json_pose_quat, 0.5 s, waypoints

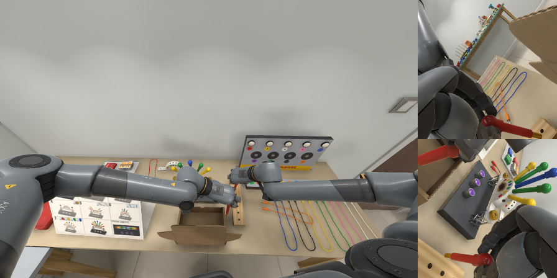R 476 -217 157, 34 -19 -92, 35 94 -6, 13, tips 17 32 123, 25 62 125, 6 61 124, -14 43 56. L 364 -136 202, 12 -34 -93, 41 87 -27, 13, tips 17 -31 123, 25 -61 125, 6 -61 124, -14 -43 56. Base. Camera 133 -15 776, 73 -13 -67, -17 -99 0
{"right": {"position": [0.476, -0.217, 0.157], "rotation": [0.187, 0.166, 0.966, -0.065], "gripper": 0.013, "thumb": [0.017, 0.032, 0.123], "index": [0.025, 0.062, 0.125], "middle": [0.006, 0.061, 0.124], "ring": [-0.014, 0.043, 0.056]}, "left": {"position": [0.364, -0.136, 0.202], "rotation": [0.093, 0.199, 0.963, -0.159], "gripper": 0.013, "thumb": [0.017, -0.031, 0.123], "index": [0.025, -0.061, 0.125], "middle": [0.006, -0.061, 0.124], "ring": [-0.014, -0.043, 0.056]}, "base": [0.000, 0.000, 0.000]}

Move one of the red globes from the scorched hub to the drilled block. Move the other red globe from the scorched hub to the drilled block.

{"right": {"position": [0.468, -0.227, 0.142], "rotation": [0.226, 0.096, 0.964, -0.106], "gripper": 0.000, "thumb": [0.020, 0.052, 0.116], "index": [0.024, 0.049, 0.121], "middle": [0.006, 0.052, 0.120], "ring": [-0.013, 0.043, 0.056]}, "left": {"position": [0.347, -0.187, 0.154], "rotation": [0.123, 0.396, 0.884, -0.217], "gripper": 0.000, "thumb": [0.021, -0.059, 0.112], "index": [0.024, -0.046, 0.119], "middle": [0.006, -0.050, 0.119], "ring": [-0.013, -0.042, 0.057]}}
